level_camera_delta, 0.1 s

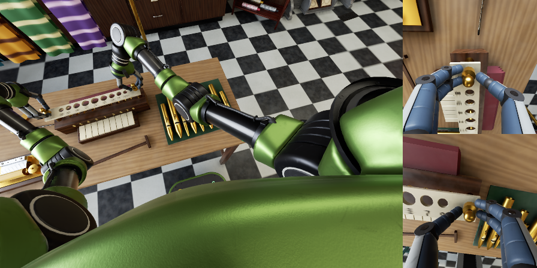R -322 604 486, 1 100 1, 83 -1 56, 22, tips 0 -21 145, 12 17 146, -12 18 147. L -698 604 351, 1 100 -1, -23 1 97, 21, tips 0 19 144, 12 -20 147, -12 -18 146. Base. Head -16 68. Camera 751, 0 93 37, 100 0 0

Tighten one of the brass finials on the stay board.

R499499499499467501493t500505499i500496498m500495499 L500499501501467501496t500497500i500504499m500503500 B500500500
